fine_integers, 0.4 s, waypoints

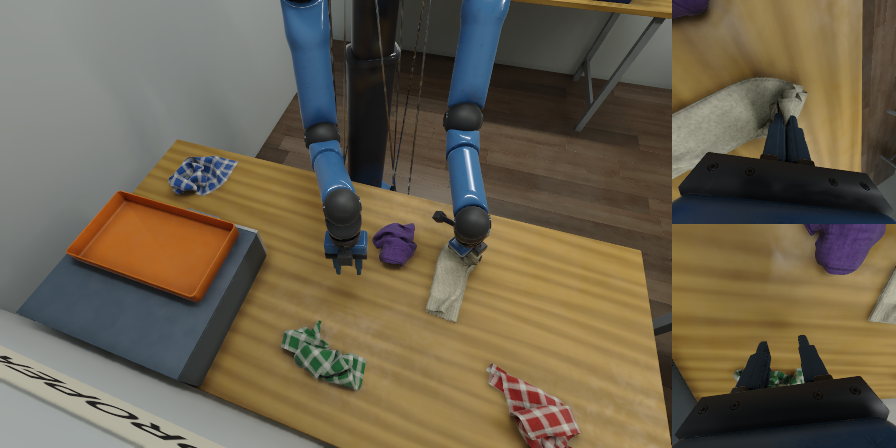R 553 -203 128, 14 3 -99, 24 97 6, 40. L 518 141 47, -16 29 -94, -43 84 34, 7. Base. Camera 900 -262 885, -54 5 -84, 16 99 -4
55312,-20286,12820,3631,29832,697,4003,51815,14104,4694,7090,-29233,-5017,654,0,0,0

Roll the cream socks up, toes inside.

55313,-20289,12803,3631,29836,703,4003,52525,12906,3540,8111,-28506,-6013,497,3,-14,-2
